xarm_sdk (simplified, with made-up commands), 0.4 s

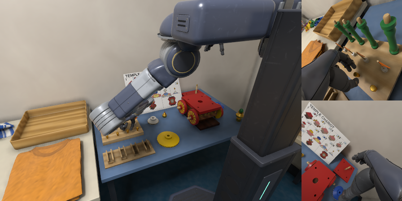R 422 -219 403, 0 0 -100, 99 17 0, 96, tips 15 -12 123, 21 106 124, 4 106 125, -13 107 122, -28 104 102. L 400 331 22, 0 1 -100, -50 -87 -1, 24, tips 15 -27 124, 24 -66 125, 6 -67 125, -10 -41 66, -22 -39 60. Base. Camera -343 458 625, 82 -30 -49, -35 -94 -2
right.set_servo_cartesian([422.2, -218.6, 403.4, -179.8, 0.0, 99.9])
right.set_gripper_position(850)
right.move_thumb(15.0, -12.0, 123.1)
right.move_index(21.1, 105.7, 124.2)
right.move_middle(4.0, 106.3, 125.3)
right.move_ring(-12.5, 106.7, 121.6)
right.move_little(-28.1, 104.4, 102.2)
left.set_servo_cartesian([399.9, 330.6, 22.2, -179.6, 0.3, -30.1])
left.set_gripper_position(215)
left.move_thumb(15.0, -27.2, 124.5)
left.move_index(24.1, -66.5, 125.4)
left.move_middle(5.8, -66.5, 124.9)
left.move_ring(-10.3, -40.7, 66.4)
left.move_little(-21.7, -38.7, 59.5)
base.move(0.0, 0.0, 0.0)

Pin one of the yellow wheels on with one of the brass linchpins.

right.set_servo_cartesian([422.1, -218.7, 403.5, -179.9, -0.1, 99.9])
left.set_servo_cartesian([400.0, 329.9, 8.7, -179.6, 0.2, -30.1])
left.move_thumb(14.9, -26.4, 124.5)
left.move_index(24.1, -66.4, 125.4)
left.move_middle(5.8, -66.6, 124.9)
left.move_little(-21.4, -38.6, 59.6)
